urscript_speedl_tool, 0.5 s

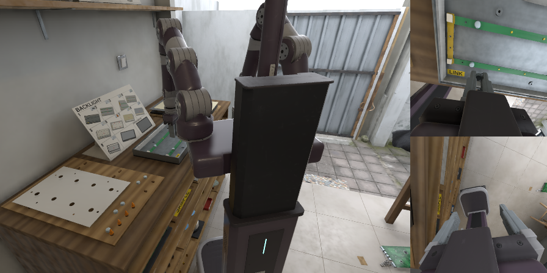R 194 485 997, 0 100 0, 98 0 19, 94. L -170 540 973, -1 100 -1, 31 1 95, 14. Base. Camera 637, -1 50 87, 100 1 0

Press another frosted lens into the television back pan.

speedl(in_tool([0.000, 0.000, 0.000, 0.00, 0.00, 0.00]), a=5) # right
rq_move(0) # right
speedl(in_tool([-0.005, 0.109, 0.063, 0.00, 0.00, 0.00]), a=5) # left
rq_move(255) # left
set_base([0.000, 0.000, 0.000])
